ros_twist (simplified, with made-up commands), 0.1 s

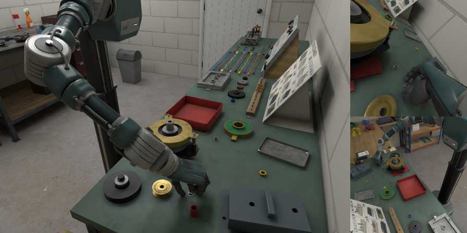R 547 -411 15, 4 4 -100, 76 65 5, 26, tips 15 26 124, 24 67 125, 7 67 125, -10 41 63, -22 40 55. Base. Camera 713 -849 534, -37 78 -51, 91 42 -2

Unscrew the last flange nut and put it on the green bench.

twist: {linear: {x: 0.000, y: 0.000, z: 0.000}, angular: {x: 0.00, y: 0.00, z: 0.00}}
gripper: {position: 0.030}
thumb: {thumb_x: 0.000, thumb_y: 0.000, thumb_z: 0.000}
index: {index_x: 0.000, index_y: 0.000, index_z: 0.000}
middle: {middle_x: 0.000, middle_y: 0.000, middle_z: 0.000}
ring: {ring_x: 0.001, ring_y: 0.001, ring_z: 0.015}
little: {little_x: 0.002, little_y: 0.001, little_z: 0.023}
cmd_vel: {linear: {x: 0.000, y: 0.000}, angular: {z: 0.00}}
